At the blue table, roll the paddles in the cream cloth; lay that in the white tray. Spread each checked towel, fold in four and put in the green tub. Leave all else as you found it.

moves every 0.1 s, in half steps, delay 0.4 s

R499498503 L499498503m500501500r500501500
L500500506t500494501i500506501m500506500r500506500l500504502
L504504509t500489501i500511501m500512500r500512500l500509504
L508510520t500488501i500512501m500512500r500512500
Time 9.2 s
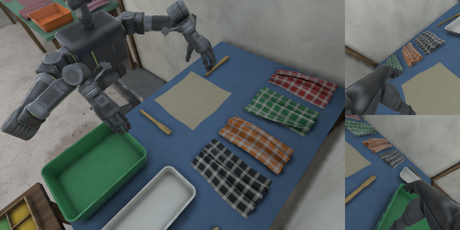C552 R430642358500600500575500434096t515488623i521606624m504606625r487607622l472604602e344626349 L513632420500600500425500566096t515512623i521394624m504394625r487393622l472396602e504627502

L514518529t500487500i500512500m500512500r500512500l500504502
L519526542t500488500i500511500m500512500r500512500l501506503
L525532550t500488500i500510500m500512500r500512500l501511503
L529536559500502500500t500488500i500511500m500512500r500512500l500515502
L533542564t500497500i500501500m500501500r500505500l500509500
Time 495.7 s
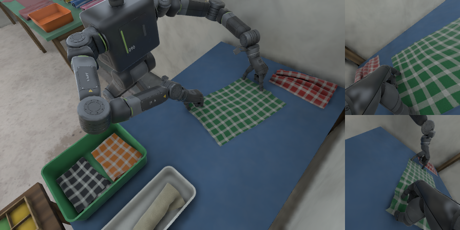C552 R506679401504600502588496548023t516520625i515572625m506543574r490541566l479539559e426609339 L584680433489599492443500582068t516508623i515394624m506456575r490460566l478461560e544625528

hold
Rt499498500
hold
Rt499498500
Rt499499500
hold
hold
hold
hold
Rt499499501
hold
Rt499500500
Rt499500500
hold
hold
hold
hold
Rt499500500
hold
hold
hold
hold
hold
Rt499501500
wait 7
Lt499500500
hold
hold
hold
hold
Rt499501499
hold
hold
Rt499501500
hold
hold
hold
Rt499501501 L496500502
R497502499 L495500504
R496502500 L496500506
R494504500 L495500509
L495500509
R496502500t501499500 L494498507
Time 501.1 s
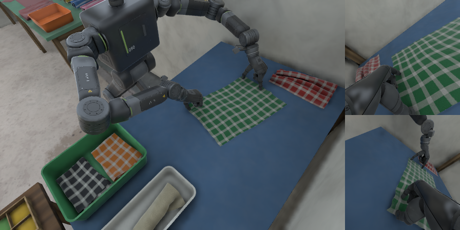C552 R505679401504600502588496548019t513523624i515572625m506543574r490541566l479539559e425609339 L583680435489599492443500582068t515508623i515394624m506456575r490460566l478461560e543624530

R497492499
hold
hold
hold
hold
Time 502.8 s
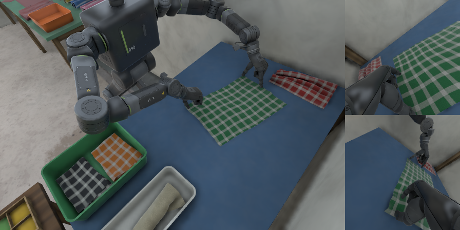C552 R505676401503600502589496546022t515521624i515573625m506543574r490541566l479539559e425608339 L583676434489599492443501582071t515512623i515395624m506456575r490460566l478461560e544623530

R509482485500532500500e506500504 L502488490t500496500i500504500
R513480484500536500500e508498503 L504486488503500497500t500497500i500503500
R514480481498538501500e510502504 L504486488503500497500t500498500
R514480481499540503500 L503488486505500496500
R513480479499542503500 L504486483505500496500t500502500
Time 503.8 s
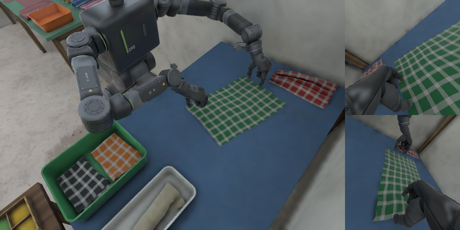C552 R510669394501600500600499499035t515512624i515581625m506543574r490541566l479539559e428610340 L585672429493600496444499583037t515490625i515419626m506456575r490460566l478461560e546623524

R511498485498536501500e527502513 L502494488i500498500
R513500484500538500500e528502515 L502496488501500497500
R513500484500540500500 L502496488501500497500
R513502484500540500500 L502496488
R511504485500540500500 L499496487501500497500
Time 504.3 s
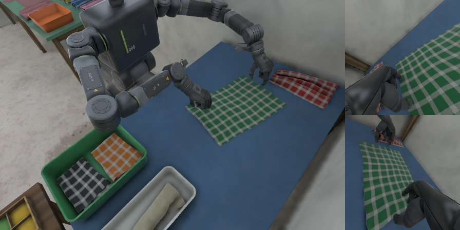C552 R514667389500600500594500467035t515512624i515581625m506543574r490541566l479539559e433612343 L587671426496600498444499583035t515487625i515419625m506456574r490460566l479461560e547623521

R511506485499540498500 L499496487503500497500
R512504486497540499500 L501496487
R511504485498538501500 L502496488501500497500
R510504487500534500500e528504521 L501496491
R508504488500528500500 L499498492501500497500
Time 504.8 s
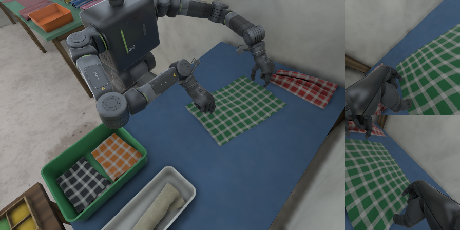C552 R517668386500600501578501437035t515512624i515581625m506543574r490541566l479539559e440614347 L587670424497600499444500583035t515487625i515419625m506456574r490460566l479461560e547624517

R507502491499524498500 L499496492
R504500494500518500500
R500500496500512500500 L498496496499500498500
hold
hold
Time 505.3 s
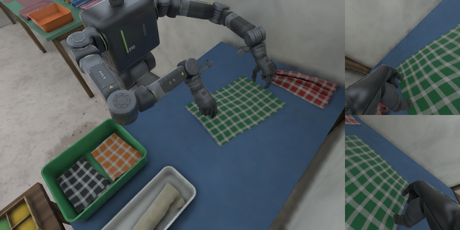C552 R521670382500600500557500418035t515512624i515581625m506543574r490541566l479539559e446616352 L588670421499600500444500583035t515487625i515419625m506456574r490460566l479461560e548624515

hold
R497504499 L498502501
R497510499 L500510500
R495520498 L501520497
R493526499 L500526496
R493528499 L499528498
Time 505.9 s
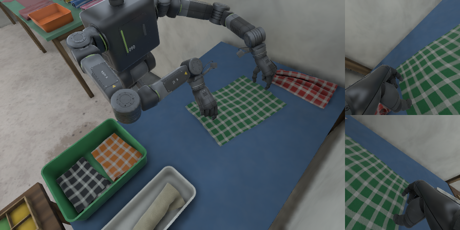C552 R521670382500600500551500414035t515512624i515581625m506543574r490541566l479539559e447617353 L588670420500600500444500583035t515487625i515419625m506456574r490460566l479461560e548624515

R494526500 L499524498
R496520500 L499520498
R498516501 L497516499
R498512501 L498512501
R498508501 L498506501
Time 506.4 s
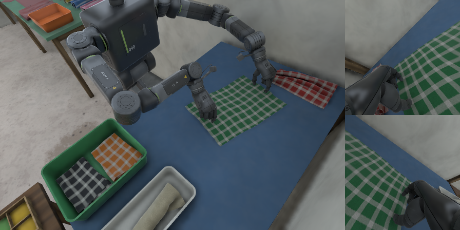C552 R520676381500600500551500414035t515512624i515581625m506543574r490541566l479539559e446620353 L589676420500600500444500583035t515487625i515419625m506456574r490460566l479461560e547627514

L497502499
R497500499
hold
L498500501
Lt500501499
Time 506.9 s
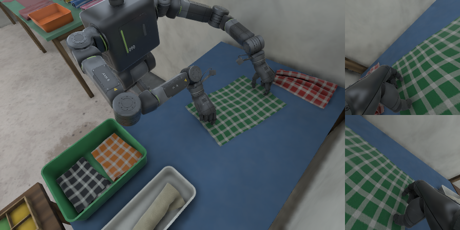C552 R520680381500600500551500414035t515512624i515581625m506543574r490541566l479539559e446622354 L589679420500600500444500583035t515487625i515419625m506456574r490460566l479461560e547628513

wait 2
Rt500506500i500495500 Lt500495500i500505500
hold
Rt500506500i500495500 Lt500495501i500505500
Rt500505500i500495500 Lt500496500i500505500
Ri500495500 Lt500496500i500505500
Rt500504500i500495500 Lt500496500i500505500
Rt500505500i500495500 Lt500496500i500505500
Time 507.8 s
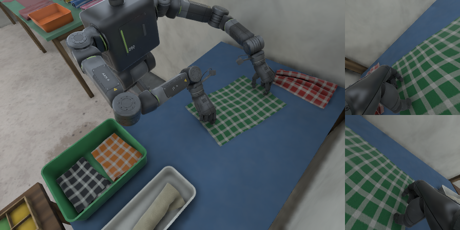C552 R520680381500600500551500414029t515516624i515578625m506543574r490541566l479539559e446622354 L589680420500600499444501583030t515484624i515422625m506456574r490460566l479461560e547628513

Ri500495500 Lt500496500i500505500
Rt500505500i500495500 Lt500496500i500506500
Rt500505500i500495500 Lt500496500i500506500
Rt500506500i500494500 Lt500496500i500506500
Rt500506500i500494500 Lt500496500i501506500
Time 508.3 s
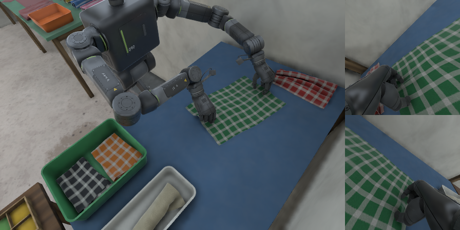C552 R520679381500600500551500414022t515520625i515572625m506543574r490541566l479539559e446622354 L589679420500600499444501583023t515479624i515427626m506456574r490460566l479461560e547628513

Rt500506500i500494500 Lt500496500i501507500
Rt500506500i500493500 Lt500495500i501507500
Rt500506500i500493500 Lt500495500i501507500
Rt500506499i501493499 Lt500495500i501507500
Rt500507499i501493499 Lt500495500i501508500
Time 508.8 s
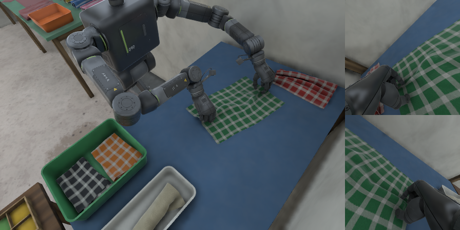C552 R520679381500600500551500414012t515527625i515565626m506543574r490541566l479539559e446622354 L589679420500600499444501583014t515474624i515435626m506456574r490460566l479461560e547628513

Ri501494500 Lt500495500i501508499
Rt500504500 Lt500495500i501509498
Rt500504500i501494499 Lt500495500i501507498
Rt500504500i501493498 Lt500494499
Rt500505500i501494498 Lt500493499i500502499
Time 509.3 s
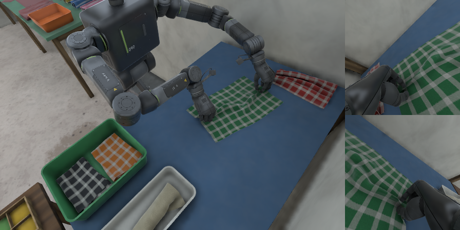C552 R520679381500600500551500414000t515535624i516555626m506543574r490541566l479539559e446622354 L589679420500600499444501583001t515466625i516444627m506456574r490460566l479461560e547628513

Rt501504499 Lt500494498i501506498r500500499
Rt501509497i502489496m501500498r500500498l500500498 Lt500490497i501510497m500500497r500500497l500500498
Rt501510496m501500497r500500497 Ll500500497
Rt501511497i502489497m500500497l501500497 Lm500500497r500500497
Rm500500497r499500497 Lm500500497r500500497l501500497
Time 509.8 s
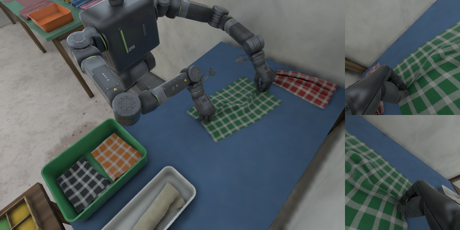C552 R520679381500600500551500414000t515537625i517552626m506543574r490541566l479539559e446622354 L589679420500600500444500583000t515464625i517447626m506456574r490460566l479461560e547628513

Ri501490496m500500497r499500497l501501498 Lt502490497m500500497
Rm500500497r500500497l500500498 Lm500500497r500500497l500500498
Rm500500497r500500497l500500498 Lm500500497l500500498
Rm500500497l500500498 Lm500500497r499499498l500499498
Rr500501498l500501498 Lm500500497r499499498
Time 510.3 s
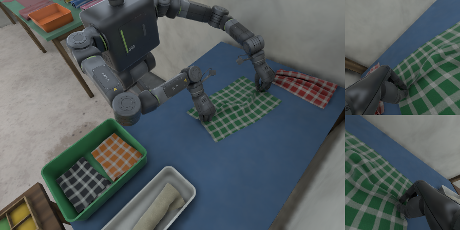C552 R520679381500600500551500414000t515538625i518553626m506543569r490541562l479540556e446622354 L589679420500600499444501583000t513463625i517449625m506456569r491460561l479461555e547628513

Rm500501498 Lm500499498l500499499
Rr500501499l500501499 Lr500499499l500499499
Rr500501499
Lr500499499
hold
hold
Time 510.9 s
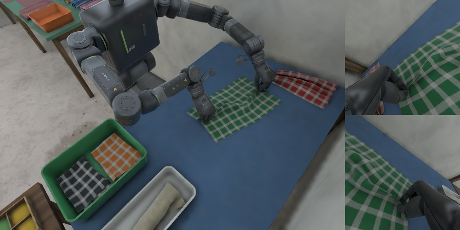C552 R520679382500600500551500414000t515539625i516553626m506544565r490542558l478541552e446622354 L589679420500600499444501583000t513463625i517449625m506455564r490458558l478459552e547628513

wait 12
R497494499 L496494500
R497486499e503488497 L496486500
R497474499e504480494 L496474500
R496464500500498500500 L496462502
R494458500 L494456502
R496458500500498500500 L494456500
R496466500 L493464499
R497476499 L496474500
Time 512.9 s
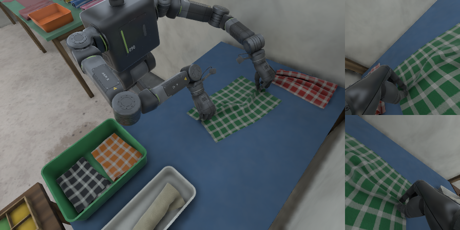C552 R520676381500600500551500414000t515539625i516553626m506544565r490542557l478541552e446619353 L589676420500600500444500583000t513463625i517449625m506455564r490458557l478459552e547627514

R497486499
hold
hold
hold
hold
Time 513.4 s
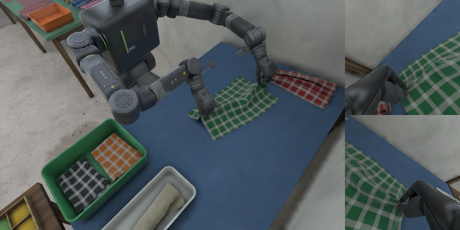C552 R520669381500600500552500415000t515539625i516553626m506544565r490542557l478541552e446616352 L588669420500600500444500583000t513463625i517449625m506455564r490458557l478459552e548625514

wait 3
R496490500 L496488500
R495480498499498498500 L493478499
R492464497 L489464500500498500500
R489454494500498500500 L486454502
R486444493500498500500 L483442501500496500500e508476503
R484438492500496500500e489464485 L478436500e509472501
R481438491500496500500e487462484 L474436500502496499500
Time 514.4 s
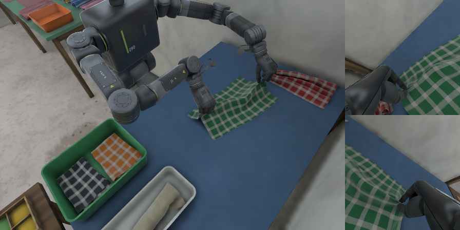C552 R519666381500600500553500415000t515539625i516553626m506544565r490542557l478541552e445614351 L587666420500600500443500582000t513463625i517449625m506455564r490458557l478459552e548624514

R480438489500496500500 L471440499500496500500
R478448489501496502500 L471448499500496500500
R476460488500496500500 L470460500500496500500
R471470486500494500500 L461468501500494500500
R463478483500492500500 L451476501500492500500
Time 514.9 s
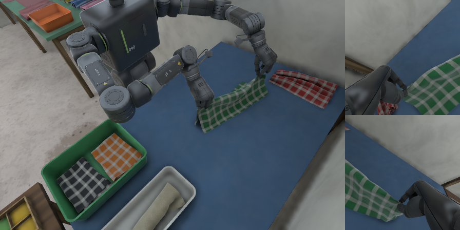C552 R516651379500600500555500416000t515539625i516553626m506544565r490542557l478541552e442607347 L583651420500600500441500581000t513463625i517449625m506455564r490458557l478459552e550618515

R452482479500490500500 L435480501500492500500
R444484475500490500500 L424484499500492500500
R439486473500490500500 L416486502500490500500
R437488474500488500500e430488473 L414488501503490501500
R441490477501488502500 L419490503503490501500
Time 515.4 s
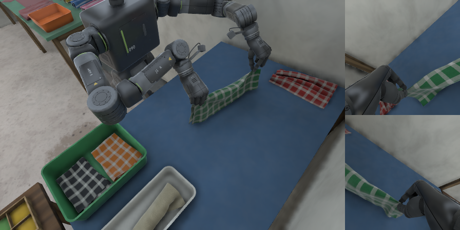C552 R508644375500600500560500420000t515539625i516553626m506544565r490542557l478541552e435604342 L573644420500600500437501577000t513463625i517449625m506455564r490458557l478459552e550616516

R446494479501490502500 L425492503500492500500
R452498483500490500500 L433498506500492500500
R456502488500492500500 L438502506
R459504489500492500500 L440504507501494502500
R459506491500492500500 L442506507
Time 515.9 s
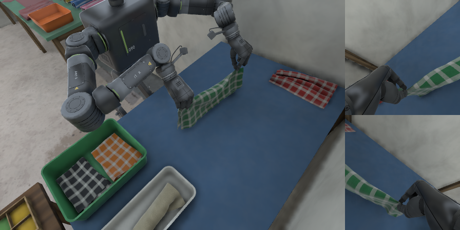C552 R494642370500600500567500426000t515539625i516553626m506544565r490542557l478541552e418602336 L553642421500600500431500572000t513463625i517449625m506455564r490458557l478459552e550617513

R459508491500492500500 L442508507500494500500e501504480
R462508492500492500500 L447508507
R467508494500494500500 L453506506500496500500
R471506497500494500500 L459506506501496502500
R480504498 L470506506
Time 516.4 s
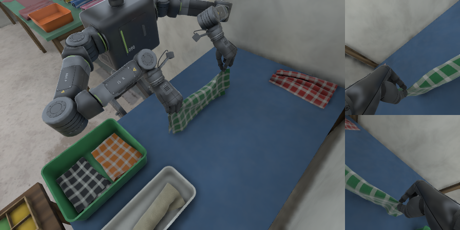C552 R484644367500600499572500430000t515539625i516553626m506544565r490542557l478541552e405603334 L539644423500600500427500569000t513463625i517449625m506455564r490458557l478459552e550620509

R486502497 L482504503
R494502500 L490502502
hold
hold
R498498501500498500500
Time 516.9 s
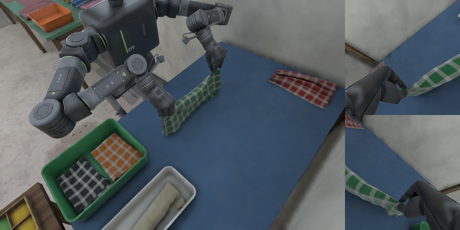C552 R478645365500600499575499433000t515539625i516553626m506544565r490542557l478541552e397603334 L530646424500600500425500566000t513463625i517449625m506455564r490458557l478459552e550621506

hold
hold
hold
hold
R501498502
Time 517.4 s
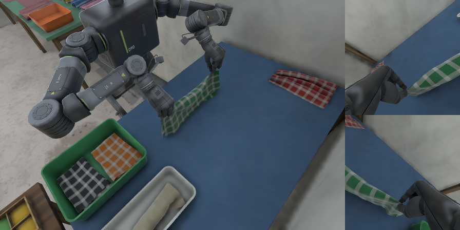C552 R478646365500600500575500434000t515539625i516553626m506544565r490542557l478541552e396603334 L530646424500600500425500567000t513463625i517449625m506455564r490458557l478459552e550622506

L501498502
hold
R499498503
hold
hold
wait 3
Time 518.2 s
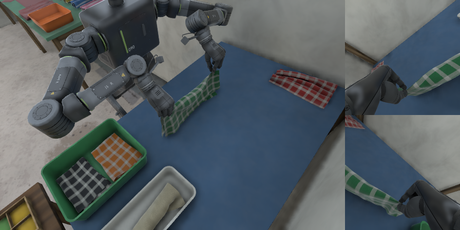C552 R478646366500600500575500434000t515539625i516553626m506544565r490542557l478541552e396603334 L530646424500600500425500567000t513463625i517449625m506455564r490458557l478459552e550621506

R497492503 L497492503
R495484504 L496484506
R492476508 L492474508
R490472508 L490470508
R492474508 L490470508e505480491
R493480505 L494476507e507478495
R495488504 Le504482498
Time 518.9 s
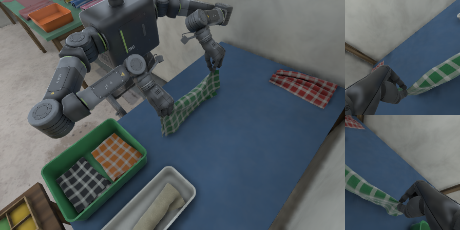C552 R478644366500600500575500434000t515539625i516553626m506544565r490542557l478541552e396602334 L530644425500600500425500567000t513463625i517449625m506455564r490458557l478459552e551621505

hold
L498498501
hold
hold
hold
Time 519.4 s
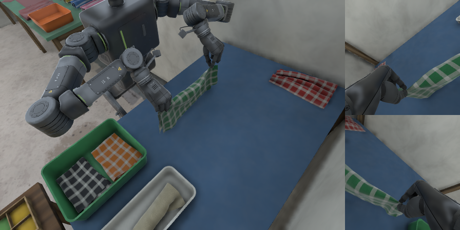C552 R476640367500600500575500434000t515539625i516553626m506544565r490542557l478541552e396600334 L529639426500600500425500567000t513463625i517449625m506455564r490458557l478459552e552617505

hold
hold
hold
hold
hold
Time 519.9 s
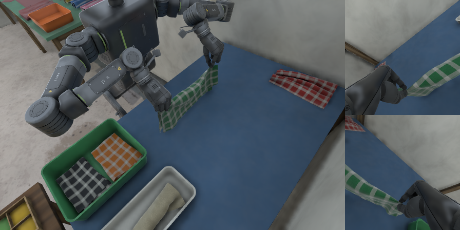C552 R476640367500600500575500434000t515539625i516553626m506544565r490542557l478541552e396600334 L528639426500600500425500567000t513463625i517449625m506455564r490458557l478459552e552617505

hold
hold
hold
hold
hold
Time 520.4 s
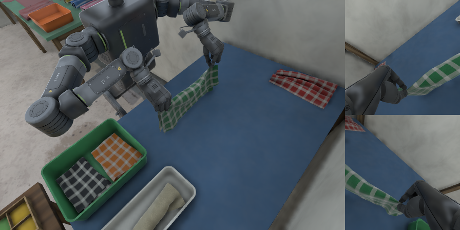C552 R476640367500600500575500434000t515539625i516553626m506544565r490542557l478541552e396600334 L528639426500600500425500567000t513463625i517449625m506455564r490458557l478459552e552617505

hold
hold
hold
hold
hold
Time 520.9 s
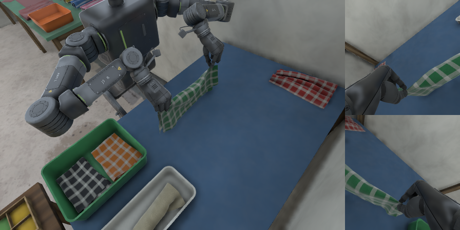C552 R476640367500600500575500434000t515539625i516553626m506544565r490542557l478541552e396600334 L528639426500600500425500567000t513463625i517449625m506455564r490458557l478459552e552617505

hold
R505508496 L505508496
R511518491 L511520491
R519532483 L520534485
R524538479 L525542481
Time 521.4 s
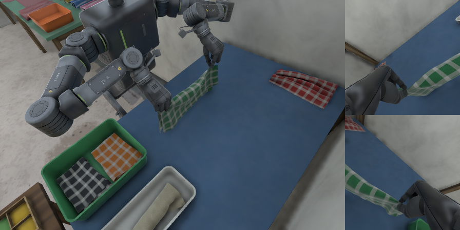C552 R476640367500600500575500434000t515539625i516553626m506544565r490542557l478541552e396600334 L528639426500600500425500567000t513463625i517449625m506455564r490458557l478459552e552617505

R524540479503500501500e505512502 L524544479
R524538479503500503500 L524542479503500501500
R524536479504500505500 L524538479504500505500
R526538479505500507500 L526536479505500507500
R529538475508500508500 L529536475508500508500
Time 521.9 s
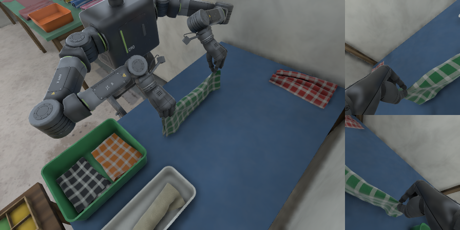C552 R481647363500600500575500434000t515539625i516553626m506544565r490542557l478541552e397604334 L533647422499600500425499566000t513463625i517449625m506455564r490458557l478459552e550621506

R532534472508500510500 L532534472508500510500
R533532471509500511500 L533532469509500511500
R533532471509500511500 L533532471509500511500
R531530474510500509500 L531530474508500510500
R527528476508500510500 L528530478508498510500
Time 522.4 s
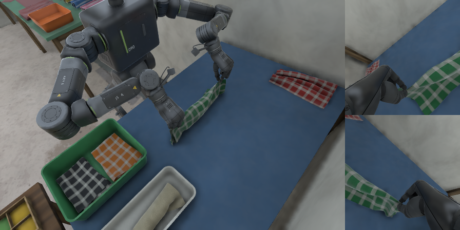C552 R487657357493600506575509434000t515539625i516553626m506544565r490542557l478541552e401607335 L540657416494600506426491566000t513463625i517449625m506455564r490458557l478459552e550624503

R524528479508500508500 L524528479508500508500
R523528482508500508500 L522528480508500508500
R523528482508502508500 L522528480506500508500
R522528480508502508500 L523528482506500510500e500500474
R526528479509500511500e538504508 L526528479509500511500
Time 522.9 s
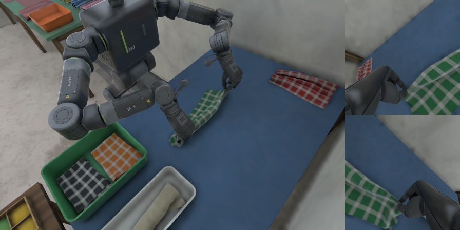C552 R495665351484598514573522436000t515539625i516553626m506544565r490542557l478541552e408610335 L547666409484598515427478565000t513463625i517449625m506455564r490458557l478459552e549626496

R529530475510500513500e543502510 L529528477512500512500
R531524474510500513500 L528526473512500512500
R526526479509500511500 L526524479511500511500
R521518483508500510500 L520518481508500508500
R516512487507500506500 L516514487505500507500
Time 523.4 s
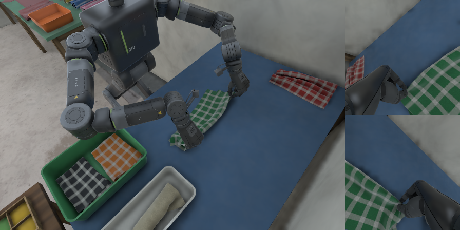C552 R501672346476595521571532437000t515539625i516553626m506544565r490542557l478541552e417612337 L553672404476595521429468563000t513463625i517449625m506455564r490458557l478459552e548626489

R511506489503500503500 L511508491
R508504492501500502500 L508504494501500502500
L503500497
hold
R498498501500500500500
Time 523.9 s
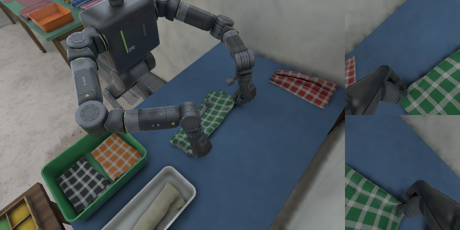C552 R506677341469591528568542440000t515539625i516553626m506544565r490542557l478541552e425613340 L558677400469591528432458561000t513463625i517449625m506455564r490458557l478459552e546626480

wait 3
Rt501505498i501492497m500500501r500500501l500500501 Lt503494498i501505498m500500501
Rt500489501i499510502m500499504r500499504l501499503 Lt502504500i499493501m500501504r500500503l501501502
R498496501t501472501i499528501m500500506l500499503 L501496502t502516500i498477501m500500506r500501504l501502506
R498494501499500498500t500467500i499531500m500500506r500499507l500498505 L499494503t502520500i498476500m500500506r500501507l500501504
Ri499524498m500500502l500499504 L498494501499500498500m500499504r500501505
R498496501497500499500i499520497m500500502r500499503l501499504 L498494501i500493499m500500502r500501503l500500502
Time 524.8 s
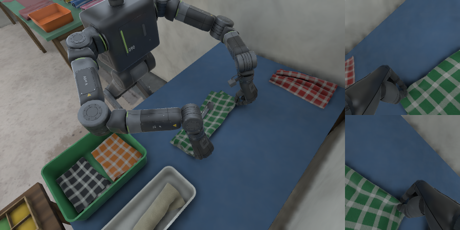C552 R506677341468591528568542440000t515538625i516553626m506544565r490542558l478541553e426614340 L558677399469591528432458561000t513463624i517449625m506455565r490458557l479459552e546626480

R498496501497500497500i499517498m500500503r500500501 L500494500498500496500i500497500m500500502r500500502
R498496501i500515498 L500492500497498497500
R498492501497500497500i500511499 L498488501496500495500m500501502l500500501
R497490503496500495500i500508499 L497486503496500495500
R496480506495498493500 L497478503495502493500
